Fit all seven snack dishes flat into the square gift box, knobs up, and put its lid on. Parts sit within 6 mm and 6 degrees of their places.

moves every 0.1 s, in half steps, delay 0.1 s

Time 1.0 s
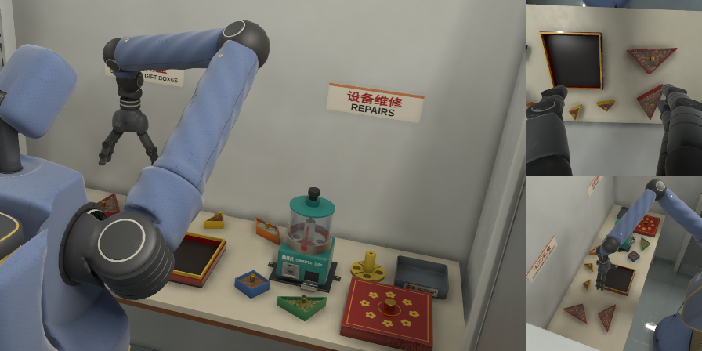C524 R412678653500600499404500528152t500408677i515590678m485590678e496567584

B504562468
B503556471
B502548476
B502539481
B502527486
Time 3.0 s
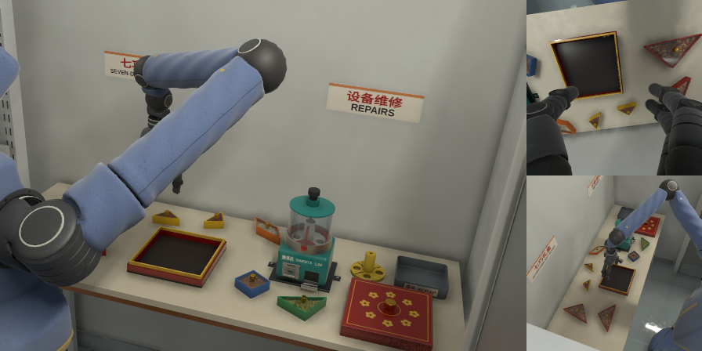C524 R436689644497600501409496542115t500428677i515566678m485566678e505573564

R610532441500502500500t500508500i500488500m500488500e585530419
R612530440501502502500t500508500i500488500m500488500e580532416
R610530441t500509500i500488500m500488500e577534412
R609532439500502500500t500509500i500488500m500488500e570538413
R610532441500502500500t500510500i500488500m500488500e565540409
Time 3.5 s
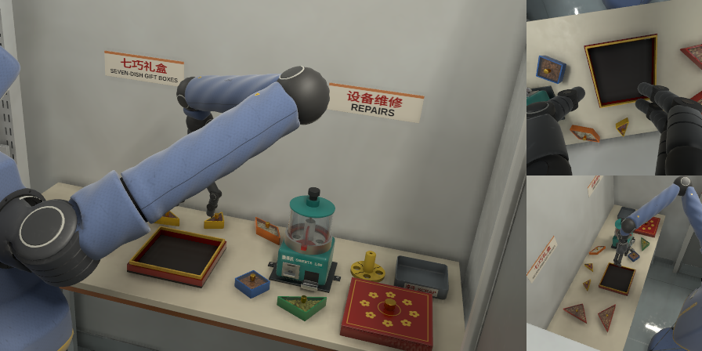C524 R470699627495600503410494543082t500441677i515546678m485546678e531583536

R610532441500502500500t500510500i500488500m500488500e561540407
R612532440500504500500t500511500i500488500m500488500e556540406
R610530441t500512500i500488500m500488500e551542407
R610530441500502500500t500512500i500488500m500488500e547546405
R612532440501502502500t500512500i500489500m500489500e540546408
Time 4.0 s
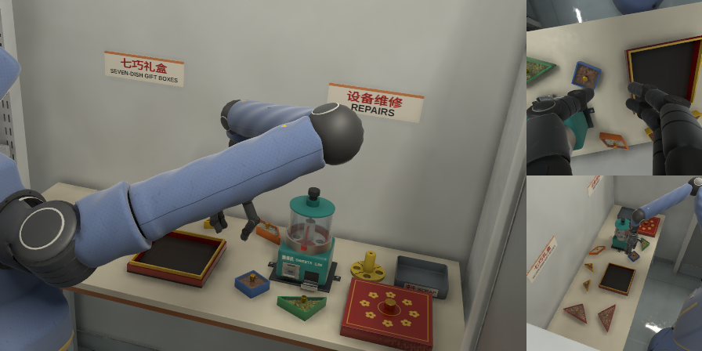C524 R500708611493600503411492545048t500458677i515528678m485528678e546594510

R612532440t500512500i500495500m500495500e535546408
R610532441500502500500t500512500i500496500m500496500e530546412
R610532441500502500500t500512500e525548418
R610532441502502499500t500502499i500496499m500496499e521546419
R610530441502502499500t500509496i500490497m500490497e517546424
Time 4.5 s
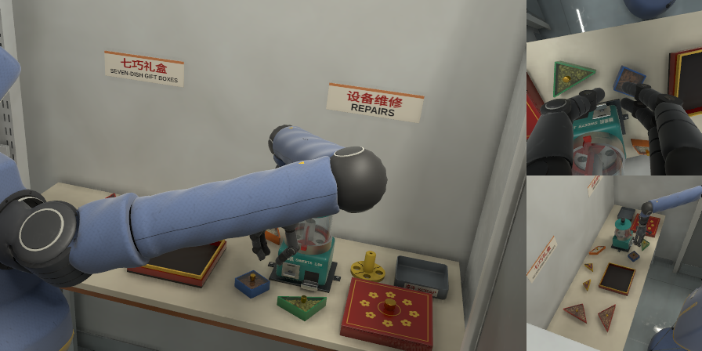C524 R530718595490599505412489546024t500474677i515521678m485521678e553606485

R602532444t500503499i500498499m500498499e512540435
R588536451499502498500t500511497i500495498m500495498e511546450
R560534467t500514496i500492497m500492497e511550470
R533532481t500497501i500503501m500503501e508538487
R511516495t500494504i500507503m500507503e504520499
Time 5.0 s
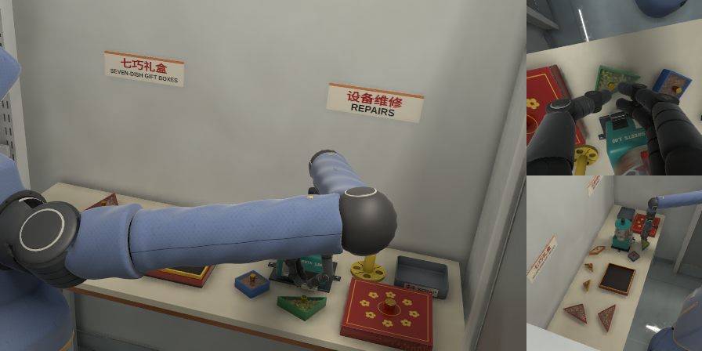C524 R550727584490599505413489547003t500487672i515512675m485512675e556616474

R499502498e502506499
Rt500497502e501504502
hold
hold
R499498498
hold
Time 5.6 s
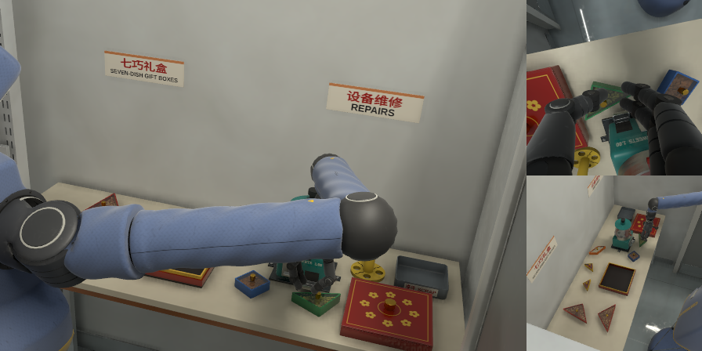C524 R551728583491599505412489547020t500478677i515521678m485521678e556618473

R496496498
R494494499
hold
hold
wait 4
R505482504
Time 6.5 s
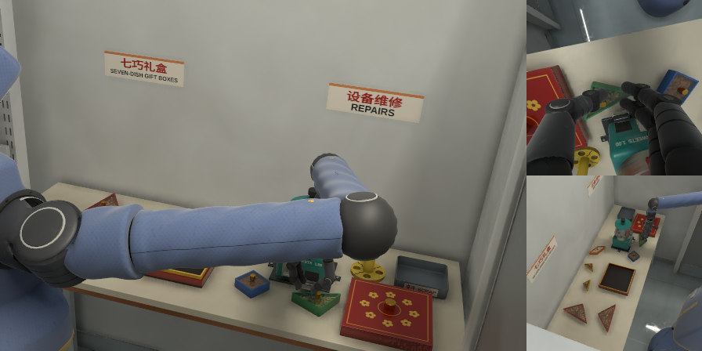C524 R551728584491599505412489547020t500478677i515521678m485521678e556618473

R515468511
R534476527
R547494538e497484544
R541512532
R522520516
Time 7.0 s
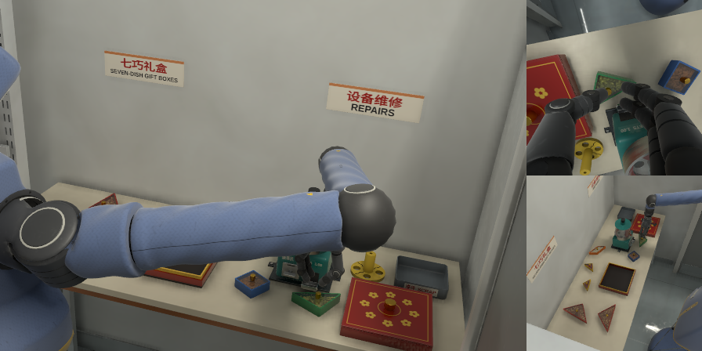C524 R558725589490599505412489547020t500478677i515521678m485521678e556615479

R505516504
hold
hold
hold
hold
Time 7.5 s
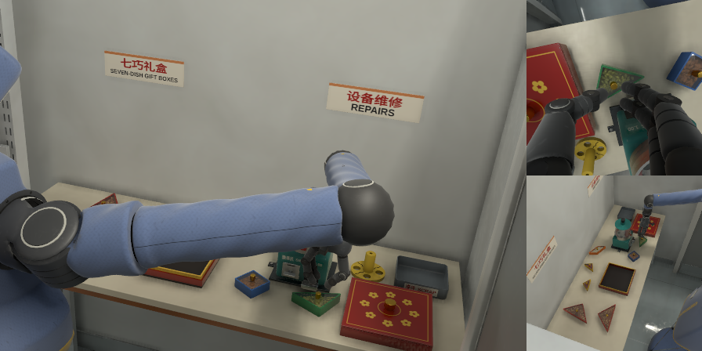C524 R561728591491599505412489547020t500478677i515521678m485521678e556616481

hold
R496510498
R493524497
R494532499e505526504
R497532500t500505500i500495500m500495500e507536503
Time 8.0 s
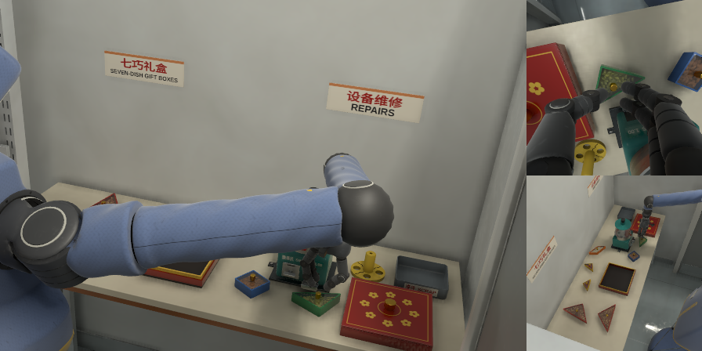C524 R560732591491599505412489547020t500478677i515521678m485521678e556618482

R498532497t500506500
R496526498i500494500m500494500
R497512500t500506500i500494500m500494500
Rt500506500i500494500m500494500
Rt500506500i500494500m500494500
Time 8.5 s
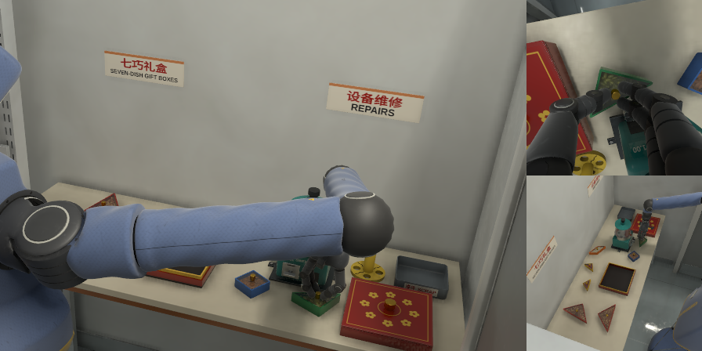C524 R560739591490599505412489547008t500484677i515515678m485515678e557622482

Rt500500499i500494499m500499499
Rt500503498i500498499m500496498
Rt500505497i500498498m500495497
R497496500t500505498i500500499m500497499
Ri500499499m500497499
